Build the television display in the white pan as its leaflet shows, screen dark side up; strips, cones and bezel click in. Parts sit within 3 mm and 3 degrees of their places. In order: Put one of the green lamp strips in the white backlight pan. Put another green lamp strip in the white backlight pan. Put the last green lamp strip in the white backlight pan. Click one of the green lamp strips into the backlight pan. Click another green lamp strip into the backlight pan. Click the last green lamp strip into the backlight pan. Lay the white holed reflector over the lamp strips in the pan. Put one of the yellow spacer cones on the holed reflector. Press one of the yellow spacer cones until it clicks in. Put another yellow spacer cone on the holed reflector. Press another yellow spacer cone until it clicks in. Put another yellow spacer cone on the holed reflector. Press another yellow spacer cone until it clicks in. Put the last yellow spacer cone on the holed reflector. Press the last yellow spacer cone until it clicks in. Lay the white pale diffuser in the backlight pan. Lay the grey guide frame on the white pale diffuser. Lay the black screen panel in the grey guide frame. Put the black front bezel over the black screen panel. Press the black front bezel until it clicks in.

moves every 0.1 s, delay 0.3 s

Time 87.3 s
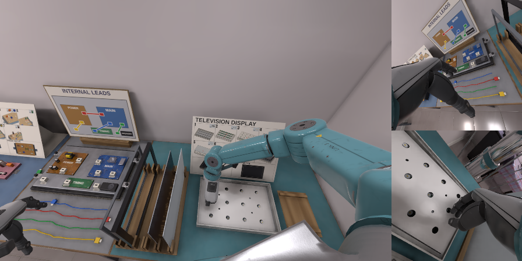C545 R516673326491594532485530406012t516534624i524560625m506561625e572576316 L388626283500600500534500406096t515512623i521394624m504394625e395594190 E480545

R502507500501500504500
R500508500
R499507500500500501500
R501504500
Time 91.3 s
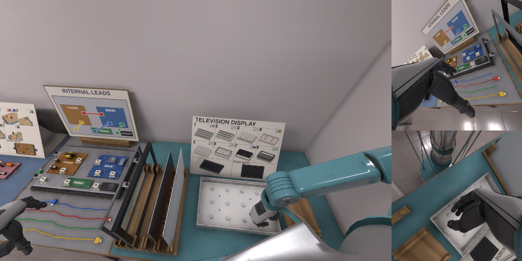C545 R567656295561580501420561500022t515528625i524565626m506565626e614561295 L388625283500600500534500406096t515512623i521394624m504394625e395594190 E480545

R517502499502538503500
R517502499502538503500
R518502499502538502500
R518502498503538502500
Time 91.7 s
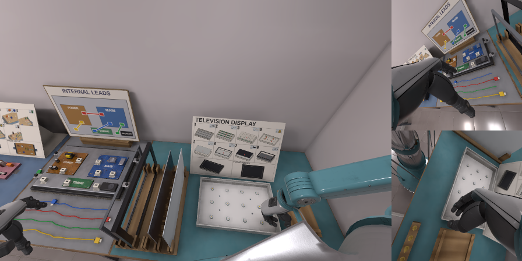C545 R575656293549582472431557546022t515528625i524565626m506565626e621555287 L388625283500600500534500406096t515512623i521394624m504394625e395594190 E480545

R518502496504538503500
R518503492505537502500
R517505486509535501500
R515507480512533499500
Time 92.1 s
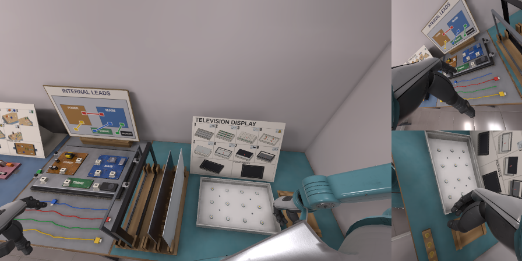C545 R582657291524585453466552578022t515528625i524565626m506565626e625549282 L388625283500600500534500406096t515512623i521394624m504394625e395594190 E480545

R513509475515530497500
R511510473518528496500
R509510471519528495500
R508510471519527495500e488543505
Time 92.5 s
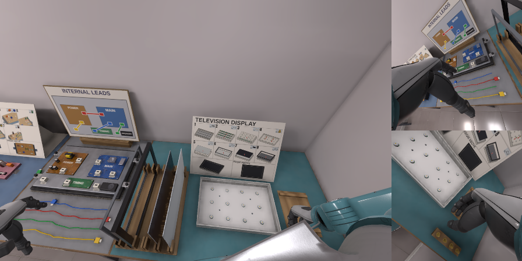C545 R588660284501592460510540591022t515528625i524565626m506565626e626545279 L388625283500600500534500406096t515512623i521394624m504394625e395594190 E480545

R507510473517523495500
R505510479515519495500
R504514485510513497500
R502516492505507498500e493522492
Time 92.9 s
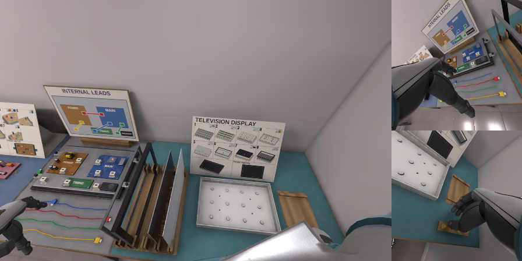C545 R592665273497599487548513587022t515528625i524565626m506565626e624558280 L388626283500600500534500406096t515512623i521394624m504394625e395594190 E480545

R501511497
hold
R499500501
hold
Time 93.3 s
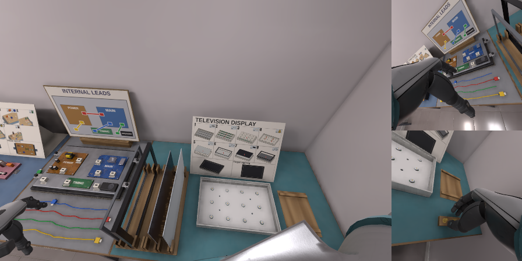C545 R594670268500600500562500578022t515528625i524565626m506565626e619572278 L388626283500600500534500406096t515512623i521394624m504394625e395594190 E480545

hold
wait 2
R500509501t500503499i500498499m500498499
R500517502t501507499i500496499m500496499
R500518502t500503500i500498500m500499500
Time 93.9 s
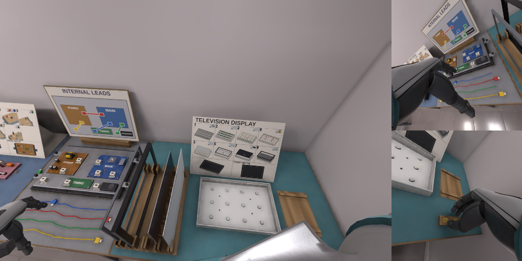C545 R594671268500600500562500578022t515528625i524565626m506565626e619573277 L388626283500600500534500406096t515512623i521394624m504394625e395594190 E480545

R500515501t500505499i500498499m500498499
R500512500t500497500i500501500m500501500e498507495
R500511500e499506494
R501507500t500497501m500501501
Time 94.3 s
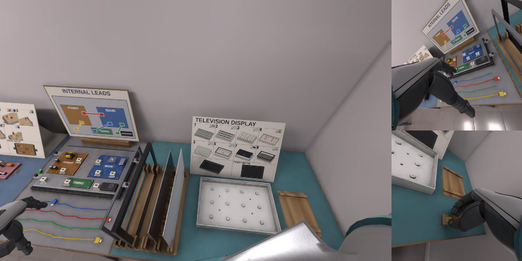C545 R594676268500600500562500578015t515533624i524562625m506563625e617577277 L388626283500600500534500406096t515512623i521394624m504394625e395594190 E480545

hold
hold
Rt500502500i500499500m500498500
Rt500506500i500496500m500495500
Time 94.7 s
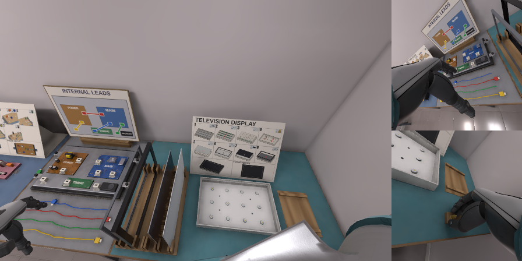C545 R594680268500600500562500578017t515531624i524563625m506563625e616579275 L388626283500600500534500406096t515512623i521394624m504394625e395594190 E480545

hold
Rt500505500i500496500m500495500
R500500500t500499500i500496501m500495500
Ri500496500m500495500
Ri500495500m500500499
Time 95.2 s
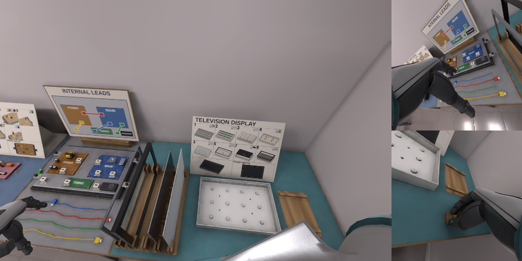C545 R594681268500600500562500578011t515534625i524560625m506559625e616579275 L388626283500600500534500406096t515512623i521394624m504394625e395594190 E480545

Ri500494500
Ri500495500m500501500
Rt501505499i500500499m500497500
Rt501509498i499499498m500495499
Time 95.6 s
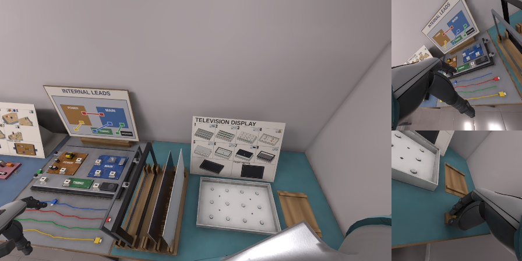C545 R594681268500600500562500578008t515533625i524555625m506557625e616579275 L388626283500600500534500406096t515512623i521394624m504394625e395594190 E480545

Rt501509498i499499499
Rm500495498
hold
Rt500503499i500499499
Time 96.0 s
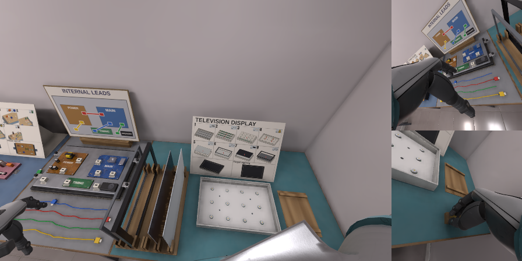C545 R594680268500600500562500578005t515535624i524553625m506557626e616579275 L388626283500600500534500406096t515512623i521394624m504394625e395594190 E480545

Rt500504499
hold
hold
R499494500
R499487500
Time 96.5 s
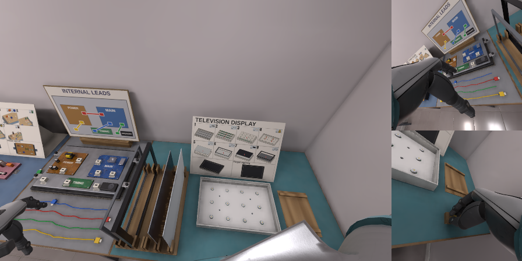C545 R594680268500600500562500578003t516537624i524553625m507557626e616579275 L388626283500600500534500406096t515512623i521394624m504394625e395594190 E480545

R499477501
R498472504t500503499
R490476519
R481483535t500504499
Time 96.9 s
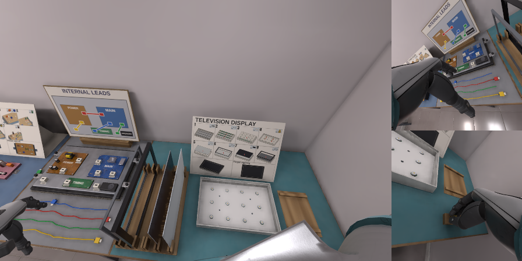C545 R593677268500600500562500578002t516538624i524553624m507557626e617578275 L388626283500600500534500406096t515512623i521394624m504394625e395594190 E480545

R475491546t500503499
R471498552
R469500554e488506519
R470500554m500496499e485507521
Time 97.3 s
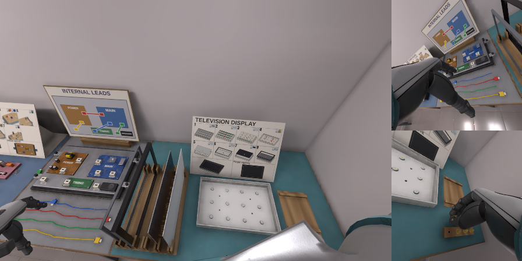C545 R588667279500600500562500578002t516538624i524553624m507556626e620570278 L388626283500600500534500406096t515512623i521394624m504394625e395594190 E480545

R470500555e483509520
R470500553e482510519
R472502548e481510518
R477505541
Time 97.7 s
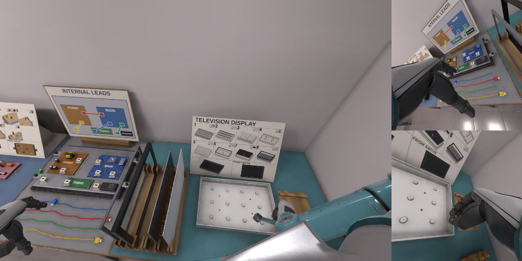C545 R576667299500600500562500578002t516538624i524553624m507556626e615572286 L388626283500600500534500406096t515512623i521394624m504394625e395594190 E480545

R484513528
R491520516t500505499i499498500m499496498
R496522507
R499519502m499495498
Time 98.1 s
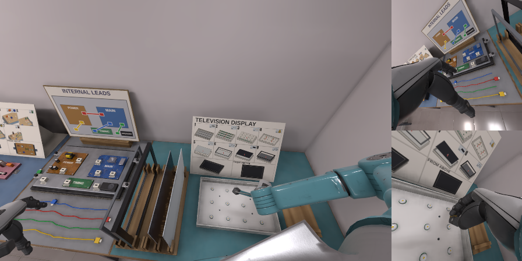C545 R564669322500600500562500578002t516538624i524553624m507556626e607577293 L388626283500600500534500406096t515512623i521394624m504394625e395594190 E480545

R500511500
Rt500503499i500499500m500496498
hold
R500500499
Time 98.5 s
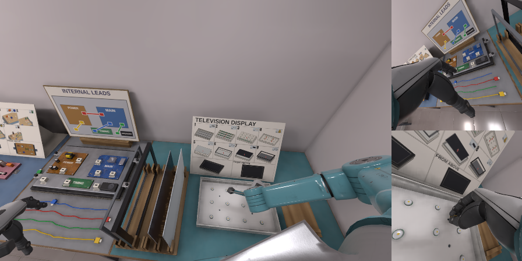C545 R562678325500600500562500578001t515538624i523552625m506556626e601583294 L388626283500600500534500406096t515512623i521394624m504394625e395594190 E480545

Rt500504499
hold
hold
R501504501
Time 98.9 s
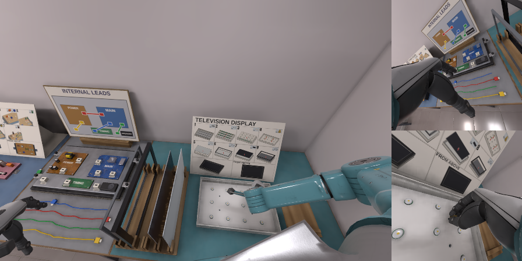C545 R562678325500600500562500578002t515538624i523552625m506556626e601583294 L388626283500600500534500406096t515512623i521394624m504394625e395594190 E480545

R502507502
R502507502
R501505501
R500505500
R500505500
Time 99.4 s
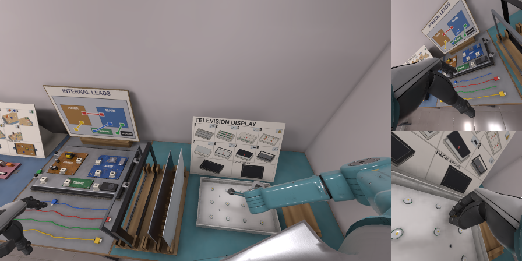C545 R563680325500600500562500578002t515538624i523552625m507556626e600584294 L388626283500600500534500406096t515512623i521394624m504394625e395594190 E480545

hold
Rt500505498i500498499
Rt500506498
hold
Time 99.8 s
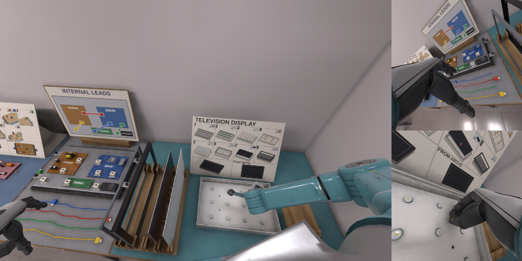C545 R563682326500600500562500578002t515537624i523552625m506556626e600585294 L388626283500600500534500406096t515512623i521394624m504394625e395594190 E480545

hold
Rt500503499m500498499
Rt500499500i499500500m500499500
Ri500501500m500501500
Rt500498500i500502500m500502500
Rt500498500i500503500m500503500
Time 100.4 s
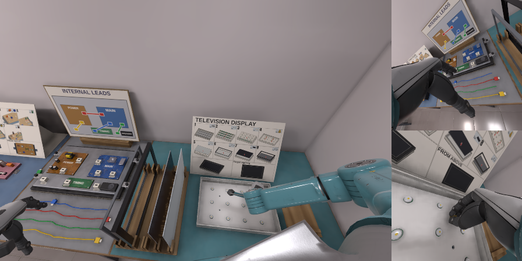C545 R563682326500600500562500578002t515537624i524551625m506556626e600585294 L388626283500600500534500406096t515512623i521394624m504394625e395594190 E480545

Rt500497500i500504500m500504500
Rt500496500i500505500m500505500
Rt500497500m500505500
Ri500502500m500504500
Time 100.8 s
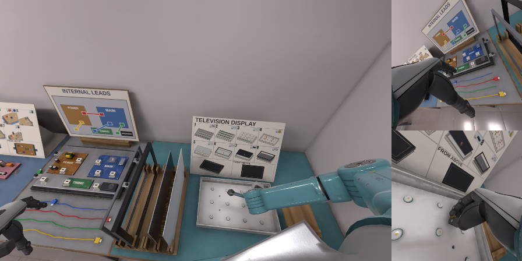C545 R563682325500600500562500578006t515535624i524553625m507557626e599585294 L388626283500600500534500406096t515512623i521394624m504394625e395594190 E480545

Rm500502500
R500496500m500500501
R500489500m500499500
R501486503t500501500i500502501e506490504
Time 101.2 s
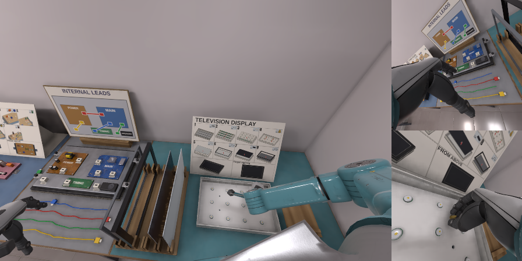C545 R563682325500600500562500578014t515531624i523558625m506562625e599585294 L388626283500600500534500406096t515512623i521394624m504394625e395594190 E480545

R505488507i500503500
R505495508i500503501
R504502506
R502506502
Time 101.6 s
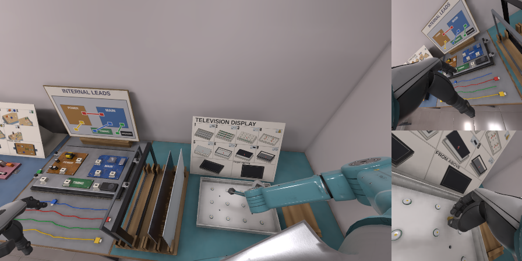C545 R563678326500600500562500578014t515531624i523558625m506562626e601583294 L388626283500600500534500406096t515512623i521394624m504394625e395594190 E480545

R500507500
R500509499
R501511499
R502512498
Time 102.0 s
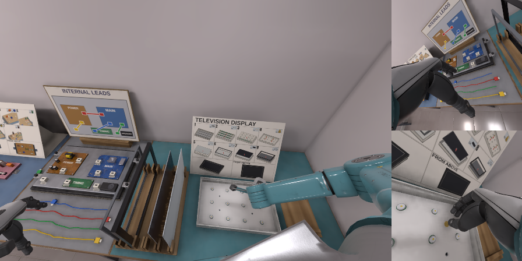C545 R565678328500600500562500578014t515532624i524561626m506562626e602582295 L388626283500600500534500406096t515512623i521394624m504394625e395594190 E480545

Rt501497502
R503506499
R504498500
R503488501t499499501
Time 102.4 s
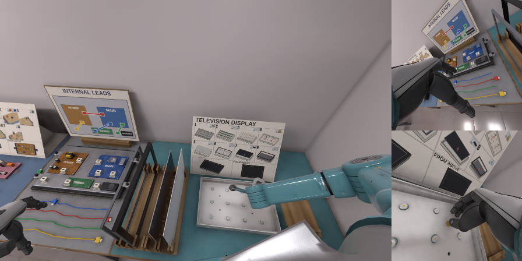C545 R564679329500600500562500578012t514535623i523561626m506562626e601582295 L388626284500600500534500406096t515512623i521394624m504394625e395594190 E480545

R502484500t498501500
R500487500
Rt499502499
hold
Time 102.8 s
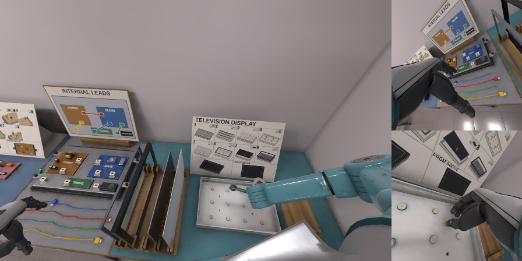C545 R565677328500600500562500578017t516530625i523561626m506562626e602581294 L388626283500600500534500406096t515512623i521394624m504394625e395594190 E480545

R500500500
hold
hold
hold
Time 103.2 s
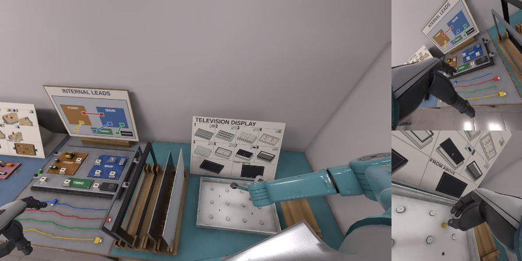C545 R565674328500600500562500578014t515532625i523561626m506562626e604580295 L388626283500600500534500406096t515512623i521394624m504394625e395594190 E480545

hold
B501501495
B505505481
B510511463
B515514450
B516515446
B515514451
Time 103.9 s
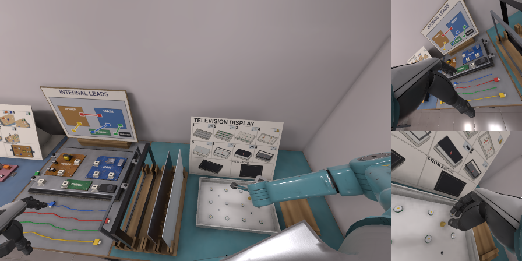C545 R565674328500600500562500578014t515532625i523561626m506562626e603580295 L388625283500600500534500406096t515512623i521394624m504394625e394594190 E480545

B511511463
B505505481
hold
hold
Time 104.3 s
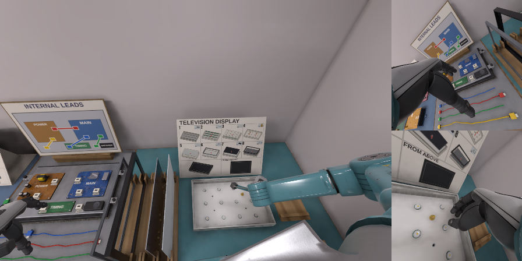C545 R565674328500600500562500578014t515532625i523561626m506562626e604580294 L388626283500600500534500406096t515512623i521394624m504394625e395594190 E480545

hold
hold
hold
hold
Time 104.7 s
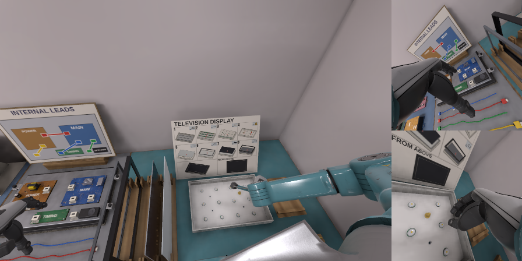C545 R565674328500600500562500578014t515532625i523561626m506562626e603580295 L388626283500600500534500406096t515512623i521394624m504394625e395594190 E480545

hold
R501491499t500497500i500503500m500503500
R503483496t500496500i500504500m500504500
R513484484500498500500
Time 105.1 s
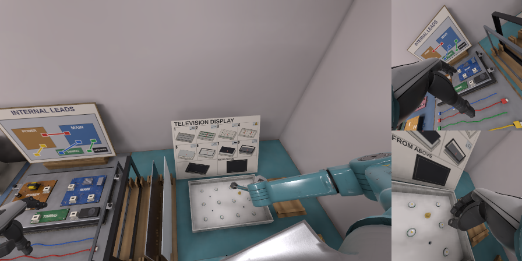C545 R565674328500600500562500578014t515532625i523561626m506562626e604580295 L388626283500600500534500406096t515512623i521394624m504394625e395594190 E480545

R525490471500496500500
R534495462500495500500
R537498457500494500500
R538499455500494500500
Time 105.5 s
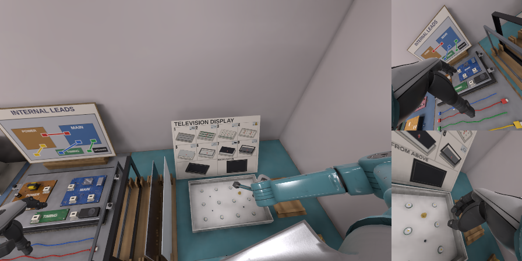C545 R567668325500600500561500579021t515529625i524564626m506565626e608576293 L388626283500600500534500406096t515512623i521394624m504394625e395594190 E480545

R539499455500494500500
R539499456500494500500
R537500457500494501500
R532501462500495501500
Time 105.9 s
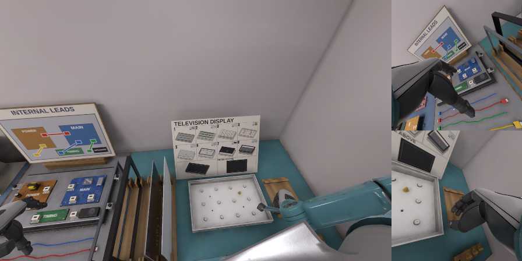C545 R583667307500600500554500584022t515528625i524565626m506566626e618567284 L388626283500600500534500406096t515512623i521394624m504394625e395594190 E480545

R526503469499496500500
R516508482
R508512492500499500500e496510502
R502509498e496509503
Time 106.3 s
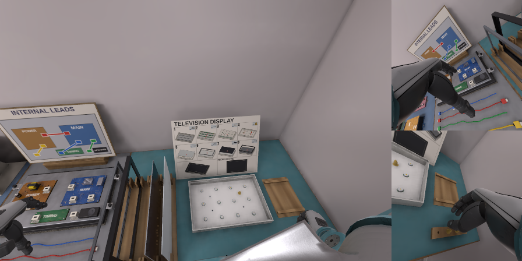C545 R598667289499600501547500588022t515528625i524565626m506566626e624559278 L388626283500600500534500406096t515512623i521394624m504394625e395594190 E480545

hold
R500501499
hold
hold
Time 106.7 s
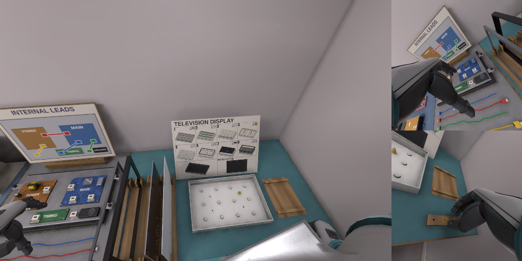C545 R603670284499600500544500590022t515528625i524565626m506566626e623561278 L388626283500600500534500406096t515512623i521394624m504394625e395594190 E480545

hold
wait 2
R500508501t500502500i500498500m500499500
R501517501m500498500
R501518501
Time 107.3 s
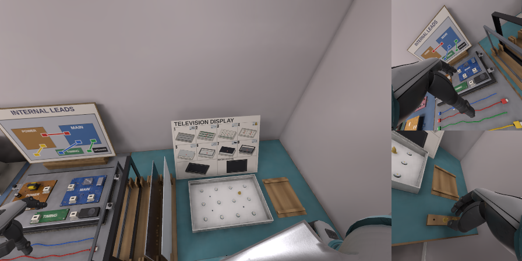C545 R603671284500600500544500590022t515528625i524565626m506566626e623561278 L388626283500600500534500406096t515512623i521394624m504394625e395594190 E480545

R500515500
R500513500
R500511500
R500506500
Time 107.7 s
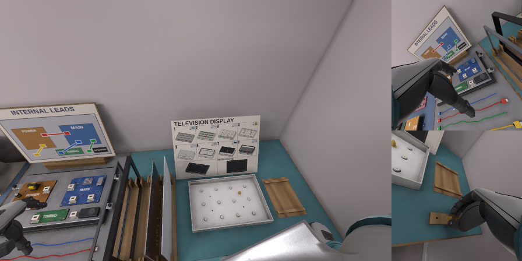C545 R603677284499600500544500590019t515530625i523563626m506564626e622566278 L388626283500600500534500406096t515512623i521394624m504394625e395594190 E480545

hold
hold
Rt500506500i500494500m500495500
hold
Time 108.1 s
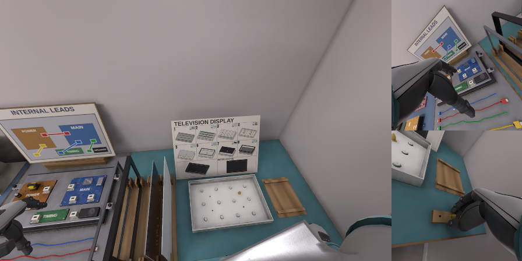C545 R603680284499600500544500590018t515530625i523563626m506564625e620569278 L388626283500600500534500406096t515512623i521394624m504394625e395594190 E480545

Ri500496500m500494500
Rt500506500i500499499m500494500
Rt500505500i500500499m500494500
Rt500505500m500494500
Rt500502499i500498499m500499499
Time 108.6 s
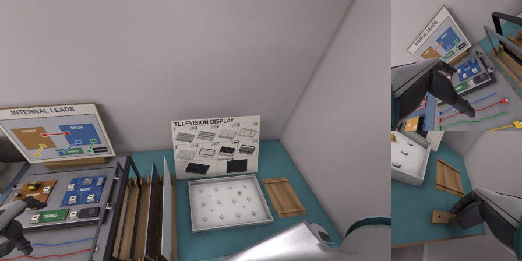C545 R603680284500600500544500590009t515536625i524560626m506558626e620569278 L388626283500600500534500406096t515512623i521394624m504394625e395594190 E480545

Rt500505498i499496499m500497498
Rt501507497i499495499
Rm499496498
Rt500505498i500497499
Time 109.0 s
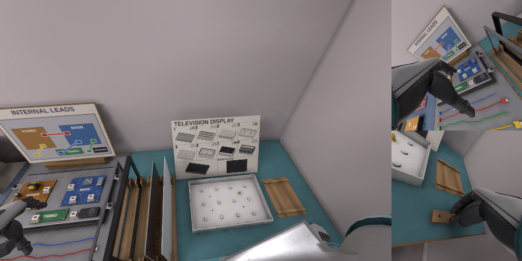C545 R603680284500600500544500590003t515539625i524559625m507555626e620569278 L388626283500600500534500406096t515512623i521394624m504394625e395594190 E480545

Rt500504499
Rt500503499m501500500
hold
hold
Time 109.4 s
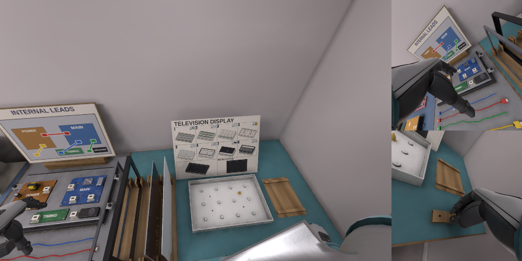C545 R603680284500600500544500590000t515540624i524559625m506553625e620569278 L388626283500600500534500406096t515512623i521394624m504394625e395594190 E480545

R499493500
R499485501t501504499i499496499
R497475502
R493470505t501503499
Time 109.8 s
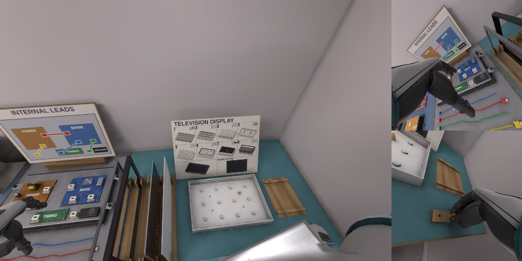C545 R603680284500600500544500590000t515540624i524559625m507553625e620569278 L388626283500600500534500406096t515512623i521394624m504394625e395594190 E480545

R477476515
R460486526t501504499
R449494533
R445498536t501503499
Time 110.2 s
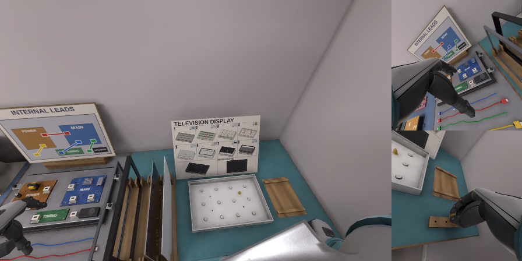C545 R600669285500600500545500590000t515540624i524559625m507553625e623562278 L388626283500600500534500406096t515512623i521394624m504394625e395594190 E480545

R444500536e478528519
R444500536m500501501e473529522
R448501534e471527520
R454504529
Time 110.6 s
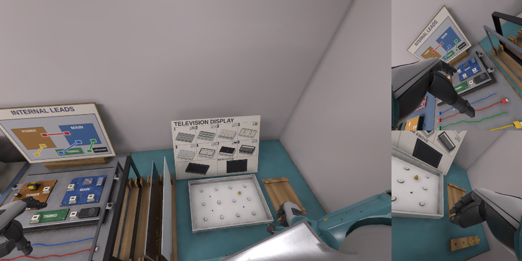C545 R578667300500600500545500589000t515540624i524558625m507553625e620567282 L388626283500600500534500406096t515512623i521394624m504394625e395594190 E480545

R467512521t501504499
R479520513
R490523506i499496499
R497521502t502505499m499500500
